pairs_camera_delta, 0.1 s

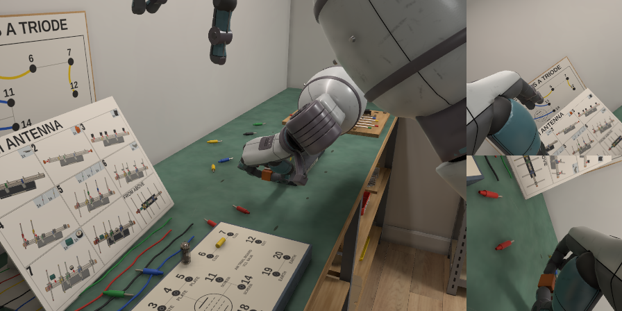R 84 50 1032, 19 49 85, -92 -20 33, 10, tips 27 36 133, 26 77 135, 9 56 79. L -71 -180 582, -34 75 57, 72 59 -35, 119, tips 21 14 152, 30 -130 154, 6 -130 154. Base. Camera 498, 0 -93 -37

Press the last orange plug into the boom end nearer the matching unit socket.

R: position x=+0 y=+0 z=+0 rotation rx=-0.1 ry=-0.1 rz=+0.2 grip=+1 thumb thumb_x=+0 thumb_y=-1 thumb_z=+0 index index_x=+0 index_y=+0 index_z=+0 middle middle_x=+0 middle_y=+0 middle_z=+0 | L: position x=+0 y=+0 z=+0 thumb thumb_x=+0 thumb_y=+0 thumb_z=+0 | base forward=+0 left=+0 turn_left=+0.0
